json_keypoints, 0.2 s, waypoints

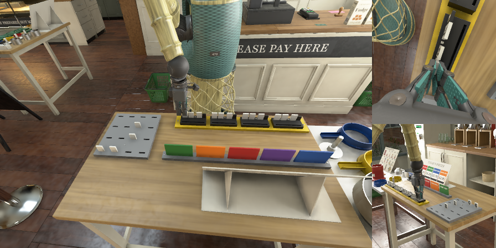R 577 -206 859, 0 0 -100, 99 -13 0, 5. Base. Camera 1239 -171 1408, -72 -2 -69, 2 100 -6
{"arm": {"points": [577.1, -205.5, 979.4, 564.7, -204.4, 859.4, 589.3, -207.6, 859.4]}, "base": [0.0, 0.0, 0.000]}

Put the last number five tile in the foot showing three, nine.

{"arm": {"points": [577.2, -205.8, 975.1, 557.9, -203.8, 855.1, 596.3, -208.8, 855.1]}}
